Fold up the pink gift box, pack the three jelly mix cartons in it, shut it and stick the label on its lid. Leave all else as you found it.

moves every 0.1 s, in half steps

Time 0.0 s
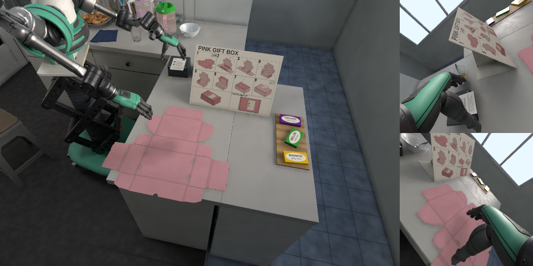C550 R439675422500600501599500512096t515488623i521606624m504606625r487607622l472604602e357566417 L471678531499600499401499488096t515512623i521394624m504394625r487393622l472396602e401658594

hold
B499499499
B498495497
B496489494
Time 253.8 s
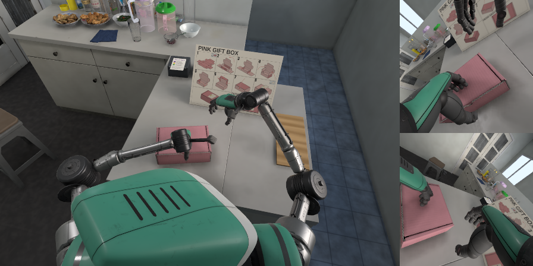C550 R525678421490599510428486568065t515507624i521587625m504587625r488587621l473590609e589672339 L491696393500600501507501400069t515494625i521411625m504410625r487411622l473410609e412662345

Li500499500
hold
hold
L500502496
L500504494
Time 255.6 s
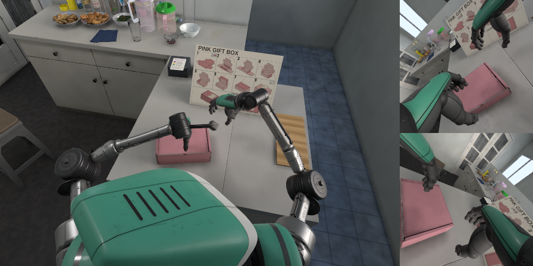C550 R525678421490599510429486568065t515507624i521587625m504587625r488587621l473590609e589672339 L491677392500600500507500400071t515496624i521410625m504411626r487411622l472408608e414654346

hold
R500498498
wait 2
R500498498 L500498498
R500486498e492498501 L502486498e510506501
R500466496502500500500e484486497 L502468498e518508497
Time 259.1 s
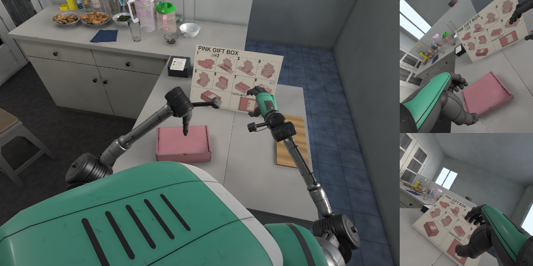C550 R556664426474567569496428569065t515507624i521587625m504587625r488587621l473590609e600673303 L491654392500600500507500400071t515496624i521410625m504411626r487411622l472408608e426649338

R517504461540490501500e529506436
R503504454536482497500e526500444
R492506448530478496500e525496452
R486508449524476494500
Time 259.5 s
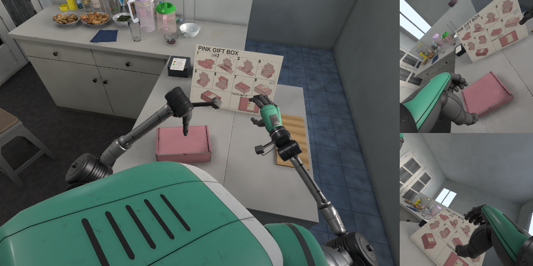C550 R556664416465549580488413548065t515507624i521587625m504587625r488587621l473590609e606673290 L491654392500600500507500400071t515496624i521410625m504411626r487411622l472408608e426649338

R480510451520478495500
R481510457514480497500e510494473
R486508467508484497500e509494481
R493504481504490498500
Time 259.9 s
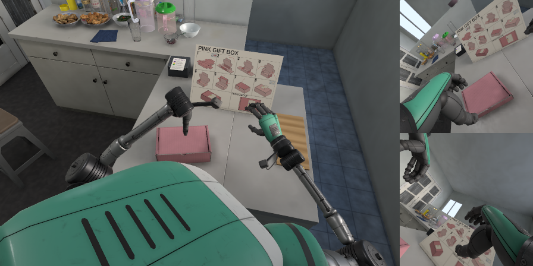C550 R552666408456543579479410537065t515507624i521587625m504587625r488587621l473590609e609672284 L491654392500600500507500400071t515496624i521410625m504411626r487411622l472408608e426649338

hold
R500500500
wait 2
B500502500
B501508499
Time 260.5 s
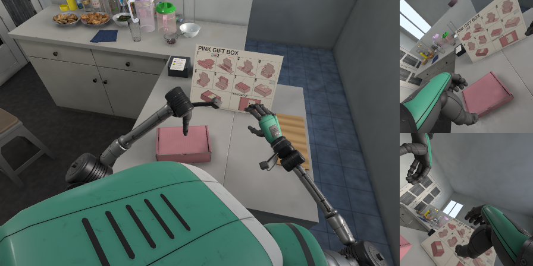C550 R552666408455542579479409537065t515507624i521587625m504587625r488587621l473590609e609671283 L491654392500600500507500400071t515496624i521410625m504411626r487411622l472408608e426649338

B501516497
B502525495
B503535494
B504543492
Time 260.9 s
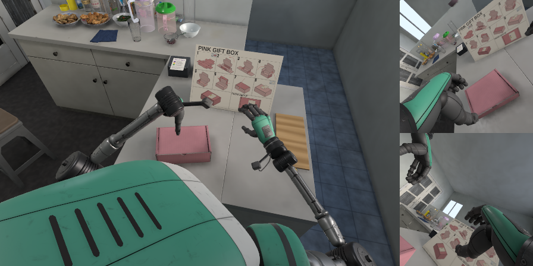C550 R544666407456542579480409537065t515507624i521587625m504587625r488587621l473590609e599671283 L483654393500600500506500400071t515496624i521410625m504411626r487411622l472408608e416649339

B505549491
B505555490
B505561489
B506565488
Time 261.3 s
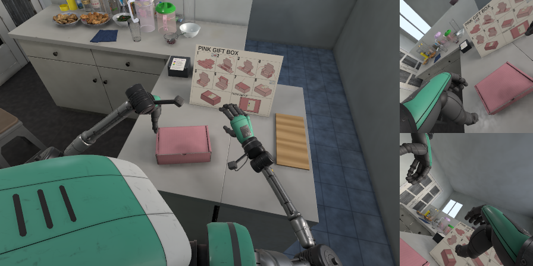C550 R525666408458542580481409538065t515507624i521587625m504587625r488587621l473590609e576671281 L463654395500600500503500400071t515496624i521410625m504411626r487411622l472408608e395649343

B507568488
B507569487
B506569487
R500500500 B506568488
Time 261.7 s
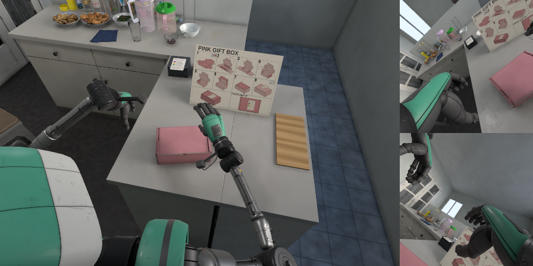C550 R501666409462543582482410539065t515507624i521587625m504587625r488587621l473590609e547671281 L438654399500600500499500400071t515496624i521410625m504411626r487411622l472408608e369649349

B506566489
B506561489
B505556490
B505550491
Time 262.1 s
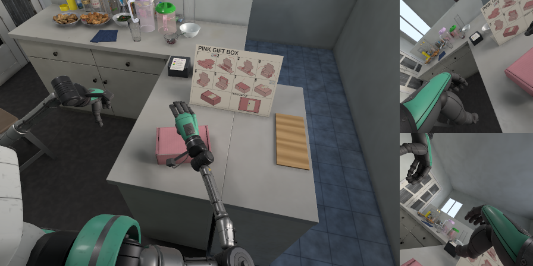C550 R478666411464543583483410539065t515507624i521587625m504587625r488587621l473590609e521671281 L416654403500600500496500400071t515496624i521410625m504411626r487411622l472408608e345649356

B504543492
B503535493
B502527495
B501518497
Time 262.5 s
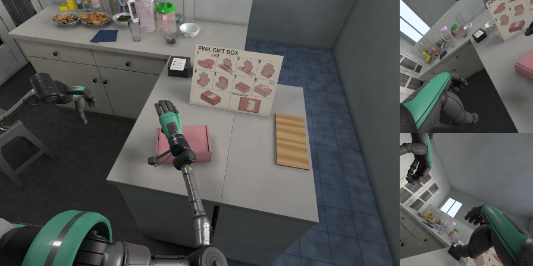C550 R466666412466543584484410540065t515507624i521587625m504587625r488587621l473590609e506671282 L403654405500600500494500400071t515496624i521410625m504411626r487411622l472408608e332649360

B501508499
B502505498
B505510496
B510519493
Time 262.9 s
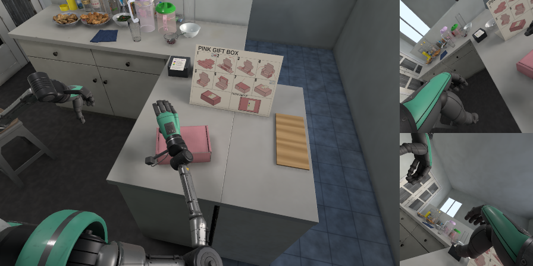C550 R465666413467542584485409539065t515507624i521587625m504587625r488587621l473590609e502671282 L402654406500600500493500400071t515496624i521410625m504411626r487411622l472408608e329649362

B515528490
B519536486
B522543484
B526548481
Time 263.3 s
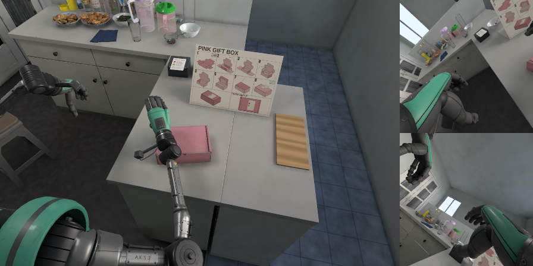C550 R455666419470542585486409540065t515507624i521587625m504587625r488587621l473590609e488671287 L392654415500600500489500401071t515496624i521410625m504411626r487411622l472408608e318649373

B529553479
B530557478
B531560477
B533561477
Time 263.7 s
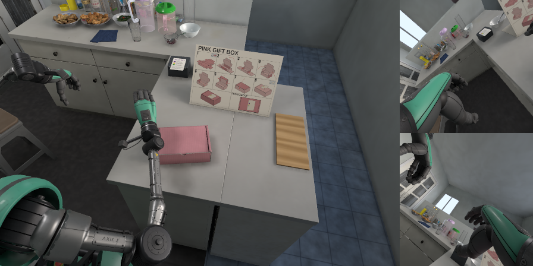C550 R442666431476542587489409541065t515507624i521587625m504587625r488587621l473590609e467671296 L379654431500600500483500401071t515496624i521410625m504411626r487411622l472408608e303649394

B533561477
B531559478
B529555479
B527551480
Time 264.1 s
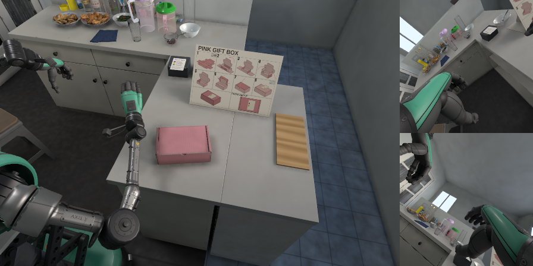C550 R429666444482543589492410542065t515507624i521587625m504587625r488587621l473590609e445671308 L366654448500600500476500403071t515496624i521410625m504411626r487411622l472408608e288649416

B524546482
B521540485
B517532488
B512524491
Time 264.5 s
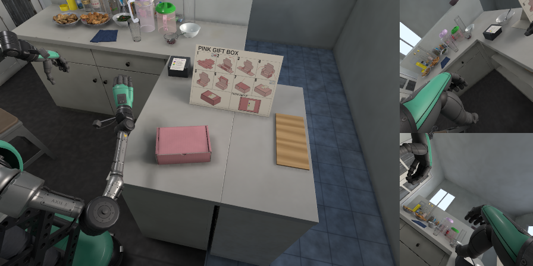C550 R421666453486543589493410542065t515507624i521587625m504587625r488587621l473590609e431671316 L358655460500600500472500404071t515496624i521410625m504411626r487411622l472408608e278649431

B507515495
B503506498
B503502499
B505502498
